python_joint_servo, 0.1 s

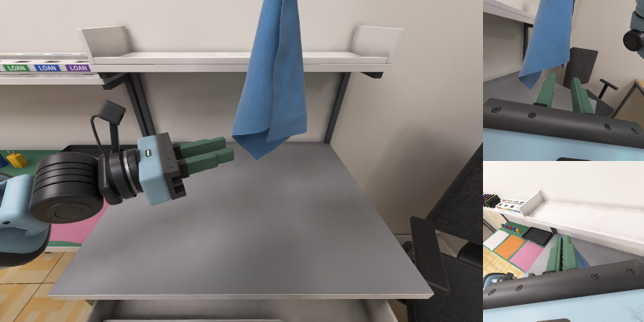R joints 149 29 -57 93 76 -75 35, 582 -64 625, 76 53 -37, 57 -82 0, 2. L joints 102 50 -63 126 64 -15 18, 517 31 365, 41 -91 2, -91 -41 1, 27. Torso joints 265. Base. Head 0 36. Camera 244 0 540, 81 0 -59, 0 -100 0
right.servo_j([2.596, 0.510, -0.997, 1.618, 1.320, -1.312, 0.609])
right.gripper.move(0.002)
left.servo_j([1.787, 0.880, -1.092, 2.194, 1.124, -0.266, 0.320])
left.gripper.move(0.027)
torso.move(0.265)
base.move(0.000, 0.000, 0.000)
head.move(-0.001, 0.627)

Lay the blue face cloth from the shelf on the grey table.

right.servo_j([2.598, 0.509, -0.996, 1.616, 1.321, -1.313, 0.607])
right.gripper.move(0.000)
left.servo_j([1.780, 0.860, -1.081, 2.185, 1.104, -0.280, 0.331])
head.move(-0.002, 0.630)
